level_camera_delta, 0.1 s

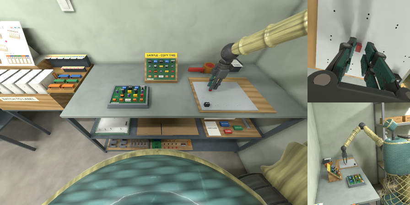R 409 488 573, 1 100 0, 0 0 -100, 22. Base. Camera 554, 0 76 65, 100 0 0

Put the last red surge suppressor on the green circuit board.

R499515500500500500500 B500500500
